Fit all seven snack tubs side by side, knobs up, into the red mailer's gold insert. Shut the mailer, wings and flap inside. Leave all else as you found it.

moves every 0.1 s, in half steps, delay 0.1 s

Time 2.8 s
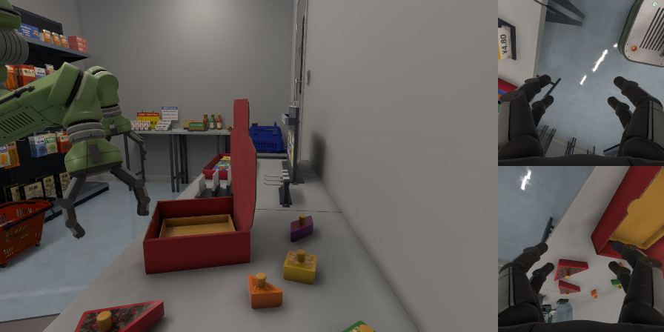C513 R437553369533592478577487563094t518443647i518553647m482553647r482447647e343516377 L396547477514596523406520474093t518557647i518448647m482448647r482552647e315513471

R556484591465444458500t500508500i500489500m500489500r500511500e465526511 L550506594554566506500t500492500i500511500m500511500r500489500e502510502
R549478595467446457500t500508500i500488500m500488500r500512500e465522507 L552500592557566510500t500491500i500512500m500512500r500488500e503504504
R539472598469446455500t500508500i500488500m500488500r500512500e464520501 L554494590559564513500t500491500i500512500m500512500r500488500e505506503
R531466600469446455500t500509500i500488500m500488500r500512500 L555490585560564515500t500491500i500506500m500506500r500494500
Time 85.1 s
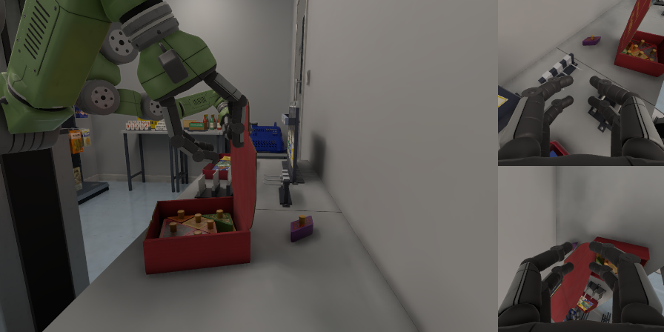C513 R489514346544585530415550483024t518480646i518520647m482520647r482480646e407507355 L492531501543559432416500446024t518520647i518480647m482480647r482520647e413503488

L516488466
L527480440
L536474424
L542472412
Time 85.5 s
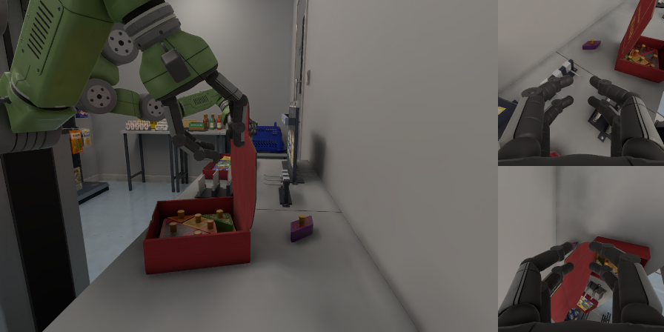C513 R490514347544585530415550483024t518480646i518520647m482520647r482480646e407507356 L495529495543559432416500446024t518520647i518480647m482480647r482520647e413504485

L543472410
L543476410
L543480408
L544490405
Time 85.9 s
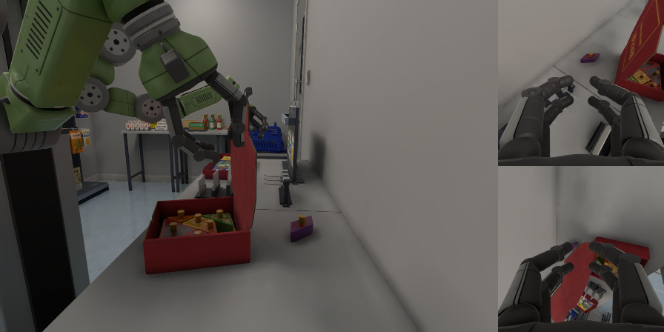C513 R489514346544585530415550483024t518480646i518520647m482520647r482480646e407507356 L506523474543559432416500446024t518520647i518480647m482480647r482520647e414504479

L544500405
L540514406
L538524407
L537536409500506498500
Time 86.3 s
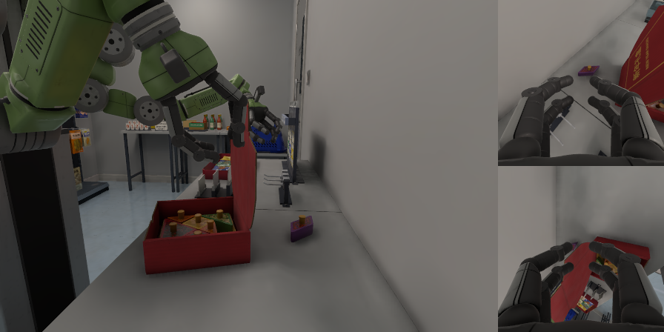C513 R489514346544585530415550483024t518480646i518520647m482520647r482480646e407507356 L515525454543559432416499447024t518520647i518480647m482480647r482520647e417506475

L536544413500516498500
L533552418502524498500
L531558420502530498500
L528562425504534499500
